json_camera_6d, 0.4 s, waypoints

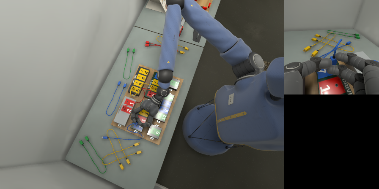R -30 182 1059, -58 77 27, -74 -63 21, 0, tips 0 -11 159, 15 18 165, -15 -1 158. Base. Camera 2005, -5 -32 -95
{"arm": {"position": [-0.030, 0.182, 1.059], "rotation": [-0.334, 0.077, -0.939, -0.744, -0.634, 0.212], "gripper": 0.000, "thumb": [0.000, -0.011, 0.159], "index": [0.015, 0.018, 0.165], "middle": [-0.015, -0.001, 0.158]}, "base": [0.000, 0.000, 0.000]}

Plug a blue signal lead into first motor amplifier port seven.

{"arm": {"position": [-0.029, 0.188, 1.071], "rotation": [-0.326, 0.060, -0.944, -0.731, -0.648, 0.211], "gripper": 0.000, "thumb": [0.000, -0.003, 0.154], "index": [0.015, 0.002, 0.156], "middle": [-0.015, -0.004, 0.156]}, "base": [0.000, 0.000, 0.000]}
